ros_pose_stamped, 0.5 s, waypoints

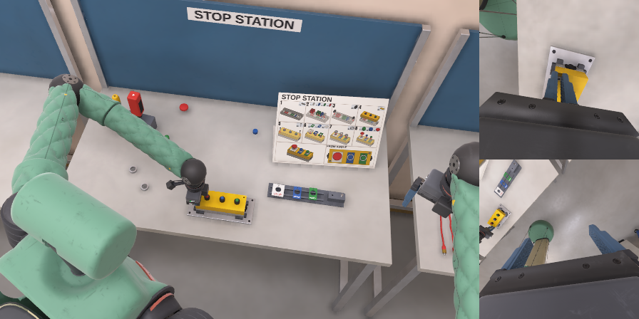R 605 -533 650, 0 0 -100, 0 -100 0, 110. L 529 126 77, 0 0 -100, 88 48 0, 8. Base. Camera 1 -429 1525, 45 31 -84, 59 -80 2
right_pose: {position: {x: 0.6049, y: -0.5331, z: 0.6496}, orientation: {x: -1.000, y: 0.000, z: 0.001, w: 0.001}}
right_gripper: {position: 0.1100}
left_pose: {position: {x: 0.5291, y: 0.1258, z: 0.0768}, orientation: {x: 0.512, y: 0.859, z: 0.001, w: 0.000}}
left_gripper: {position: 0.0079}
base: {forward: 0.0000, left: 0.0000, turn_left: 0.000}

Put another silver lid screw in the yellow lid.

right_pose: {position: {x: 0.6043, y: -0.5333, z: 0.6498}, orientation: {x: -1.000, y: 0.000, z: 0.001, w: 0.000}}
left_pose: {position: {x: 0.5289, y: 0.1250, z: 0.0875}, orientation: {x: 0.512, y: 0.859, z: 0.000, w: 0.002}}
left_gripper: {position: 0.0229}
